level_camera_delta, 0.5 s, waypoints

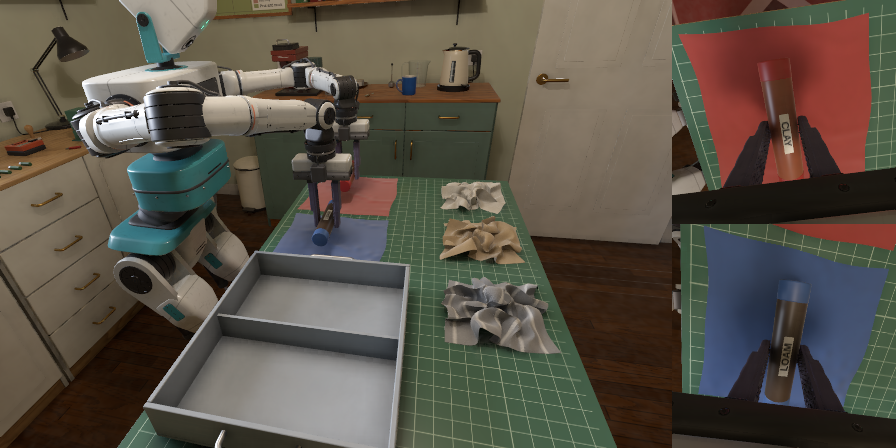R -44 444 786, 2 100 0, 98 -2 -20, 38. L 19 444 1074, 2 100 0, 98 -2 -21, 38. Base. Camera 508, -3 50 87, 100 5 0

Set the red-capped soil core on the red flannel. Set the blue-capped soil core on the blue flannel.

R479539503500503502494 L478539505500501503494
